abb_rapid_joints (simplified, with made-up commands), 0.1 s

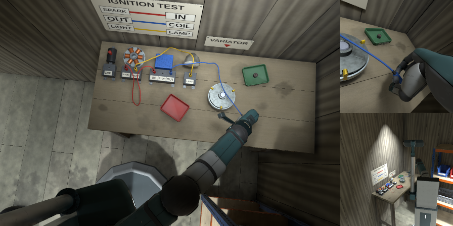R joints -25 54 83 5 10, 668 312 78, -2 10 -99, 95 30 1, 0, tips 17 36 105, 19 56 108, 6 45 63. Torso joints 684. Base. Camera 330 216 1222, 4 17 -98, 97 -25 -1
MoveAbsJ [-25.4,53.8,83.5,4.9,9.7], v10, fine, tool0;
g_MoveTo 0.0;
Set_thumb [16.9,36.2,105.0];
Set_index [18.8,56.4,107.5];
Set_middle [6.4,44.7,62.9];
Set_torso [683.7];
Set_base [0.0,0.0,0.0];

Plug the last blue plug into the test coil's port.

MoveAbsJ [-25.8,46.6,87.0,6.9,12.7], v400, fine, tool0;
Set_thumb [21.0,58.7,90.0];
Set_index [24.0,34.1,90.5];
Set_middle [6.5,44.8,62.9];
